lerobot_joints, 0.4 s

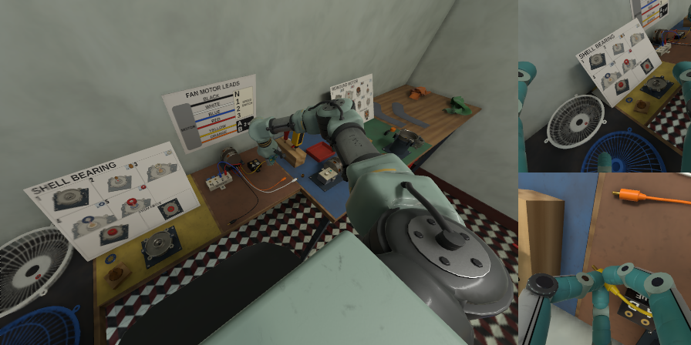R joints 85 43 -113 72 97 -85 -12, 580 -434 86, 8 -37 -93, 28 90 -33, 3, tips 0 -9 141, 10 0 143, -10 1 142. L joints -31 45 79 110 -89 101 -152, 283 510 375, 80 -54 -25, -50 -84 21, 142, tips 0 82 147, 71 -41 147, -71 -41 147. Torso joints 443. Base. Head -33 48. Camera 91 -42 675, 57 -37 -74, -54 -84 0
{"right_j1.pos": 84.9, "right_j2.pos": 42.7, "right_j3.pos": -113.1, "right_j4.pos": 72.3, "right_j5.pos": 96.7, "right_j6.pos": -84.7, "right_j7.pos": -11.8, "right_grip.pos": 2, "right_thumb_x.pos": 0.0, "right_thumb_y.pos": -8.7, "right_thumb_z.pos": 140.8, "right_index_x.pos": 10.1, "right_index_y.pos": 0.2, "right_index_z.pos": 142.8, "right_middle_x.pos": -9.8, "right_middle_y.pos": 0.6, "right_middle_z.pos": 142.5, "left_j1.pos": -31.5, "left_j2.pos": 45.4, "left_j3.pos": 78.8, "left_j4.pos": 109.9, "left_j5.pos": -89.3, "left_j6.pos": 100.6, "left_j7.pos": -152.5, "left_grip.pos": 100, "left_thumb_x.pos": 0.0, "left_thumb_y.pos": 82.0, "left_thumb_z.pos": 146.6, "left_index_x.pos": 71.1, "left_index_y.pos": -41.1, "left_index_z.pos": 146.5, "left_middle_x.pos": -71.1, "left_middle_y.pos": -41.1, "left_middle_z.pos": 146.5, "t1.pos": 442.8, "forward.pos": 0.0, "left.pos": 0.0, "turn_left.pos": 0.0, "pan.pos": -32.8, "tilt.pos": 47.5}

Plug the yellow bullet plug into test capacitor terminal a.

{"right_j1.pos": 81.0, "right_j2.pos": 53.4, "right_j3.pos": -102.4, "right_j4.pos": 76.8, "right_j5.pos": 98.6, "right_j6.pos": -63.2, "right_j7.pos": -8.8, "right_grip.pos": 3, "right_thumb_x.pos": 0.0, "right_thumb_y.pos": -4.0, "right_thumb_z.pos": 138.0, "right_index_x.pos": -12.9, "right_index_y.pos": -3.9, "right_index_z.pos": 127.8, "right_middle_x.pos": 13.3, "right_middle_y.pos": -3.3, "right_middle_z.pos": 128.5, "left_j1.pos": -31.4, "left_j2.pos": 45.4, "left_j3.pos": 78.8, "left_j4.pos": 109.9, "left_j5.pos": -89.3, "left_j6.pos": 100.6, "left_j7.pos": -152.5, "left_grip.pos": 100, "left_thumb_x.pos": 0.0, "left_thumb_y.pos": 82.0, "left_thumb_z.pos": 146.6, "left_index_x.pos": 71.1, "left_index_y.pos": -41.1, "left_index_z.pos": 146.5, "left_middle_x.pos": -71.1, "left_middle_y.pos": -41.1, "left_middle_z.pos": 146.5, "t1.pos": 442.8, "forward.pos": 0.0, "left.pos": 0.1, "turn_left.pos": 0.0, "pan.pos": -32.7, "tilt.pos": 47.5}
